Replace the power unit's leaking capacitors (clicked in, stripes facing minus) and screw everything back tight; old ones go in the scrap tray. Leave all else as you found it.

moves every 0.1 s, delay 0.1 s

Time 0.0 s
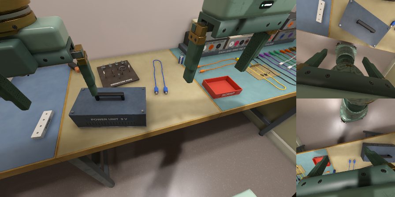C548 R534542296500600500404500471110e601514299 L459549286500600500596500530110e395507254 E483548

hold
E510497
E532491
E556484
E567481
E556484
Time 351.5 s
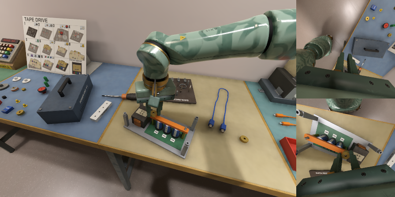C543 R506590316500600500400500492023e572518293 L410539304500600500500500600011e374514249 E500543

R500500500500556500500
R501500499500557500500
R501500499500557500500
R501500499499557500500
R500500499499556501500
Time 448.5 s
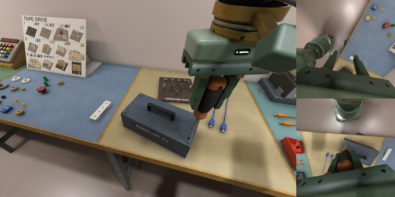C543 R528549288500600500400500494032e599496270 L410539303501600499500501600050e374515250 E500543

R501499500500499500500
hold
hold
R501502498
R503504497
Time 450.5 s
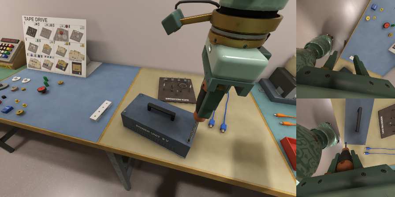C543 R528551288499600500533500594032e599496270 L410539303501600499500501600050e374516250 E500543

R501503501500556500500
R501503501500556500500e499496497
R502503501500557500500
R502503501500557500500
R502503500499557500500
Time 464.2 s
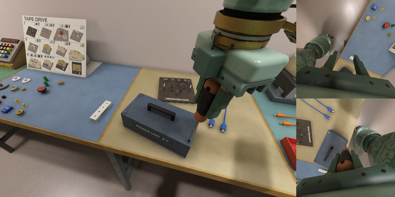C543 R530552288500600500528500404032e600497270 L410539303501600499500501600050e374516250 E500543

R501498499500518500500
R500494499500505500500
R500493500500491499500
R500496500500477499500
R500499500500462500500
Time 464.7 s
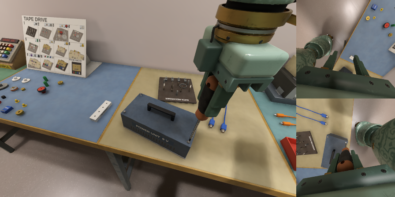C543 R530550288500600500508500400032e600496269 L410539303501600499500501600050e374516250 E500543

R500500501500451500500e500500500
R500500501501446500500
R499499500501444500500
R498499500500444500500
R499499500500444500500
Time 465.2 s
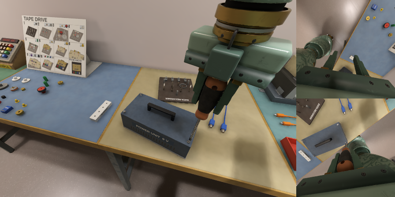C543 R530550289500600500584500445032e600497270 L410539303501600499500501600050e374515250 E500543

R499500500501444500500e499500501
R499500499501444500500
R499499498500445500500
R499499499500444500500
R499500499500444500500
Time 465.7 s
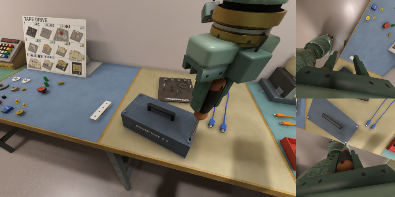C543 R529550289500600500591500541032e599498271 L410539303501600499500501600050e374516250 E500543

R499500498501444500500e499500500
R499499498501444500500
R499499498500444500500
R500499498500444500500
R501499499500444500500
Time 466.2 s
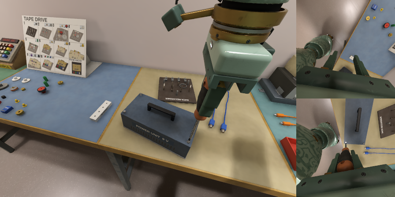C543 R528550288500600500513500599032e599498272 L410539303501600499500501600050e374515250 E500543

R501499498500444500500e500499499
R501500498500444500500
R501500498501444500500
R501500499501444500500
R501499499501444499500
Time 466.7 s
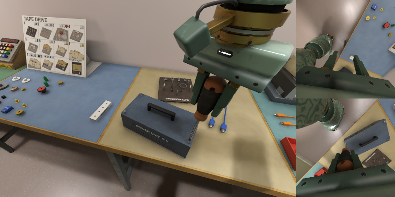C543 R529550287499600500423499564032e600499272 L410539303501600499500501600050e374516250 E500543

R501499499500446499500e501499499
R501499499500456500500
R501499499500468500500
R501499499500482500500
R500500500500493500500
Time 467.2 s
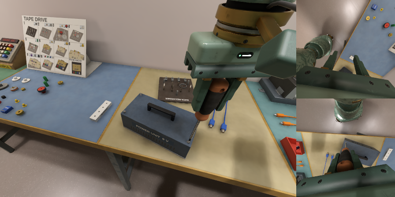C543 R529550287500600500400500491032e600499272 L410539303501600499500501600050e374516250 E500543

hold
hold
R500501499
R500503499
R500505500
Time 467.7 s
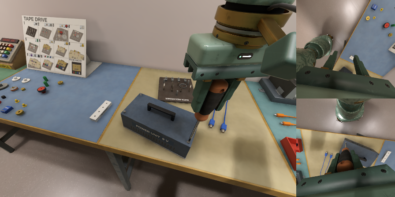C543 R529550287500600500401500489032e600500272 L410539303501600499500501600050e374515250 E500543

R500506500500502500500
R500504500500511500500
R500504500500523500500
R500504500500538500500
R499504500500550500500
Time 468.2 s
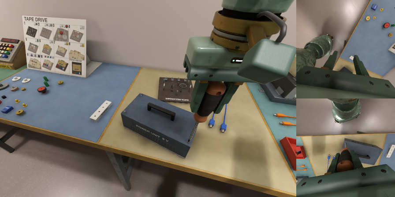C543 R529552288500600500401500511032e600500273 L410539303501600499500501600050e374516251 E500543

R499504500500555500500e499499500
R500504501500556500500e499498499
R500504501500557500500e501500500
R500504501500557500500e500501501
R500504501500556500500e498500501
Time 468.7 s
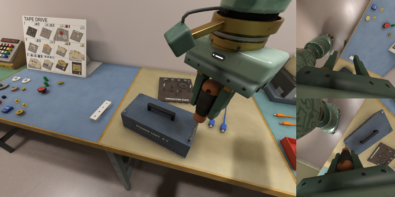C543 R529552288500600500446500584032e600500273 L410539303501600499500501600050e374516251 E500543

R500504501500556500500
R501504501500557500500
R501504501500557500500
R501504501499557500500
R501503501499557500500
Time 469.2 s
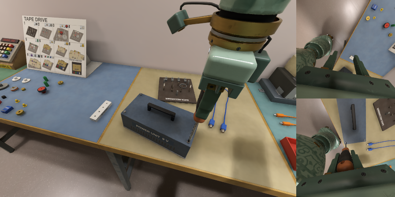C543 R529552288499600500551500586032e600500273 L410539303501600499500501600050e374516250 E500543

R501503501500556500500e500498498
R501503500500556500500
R501503500500557500500
R502503500499557500500
R502503500499556500500
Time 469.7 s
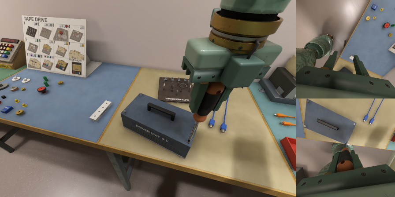C543 R529552289499600501600501502032e600499272 L410539303501600499500501600050e374516250 E500543

R502503500499556500500
R501503499500557500500
R501503499500557499500e498496498
R501503499499557500500
R501503499499555500500
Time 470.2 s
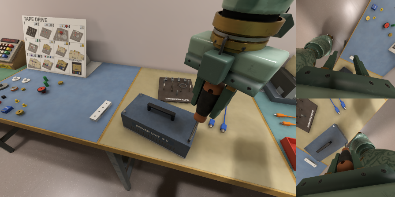C543 R529552288500600501555501416032e600499271 L410539303501600499500501600050e374516250 E500543

R501503499500545500500
R500502499500533500500
R500498500500518500500
R500493500500505500500
R500493500500490500500
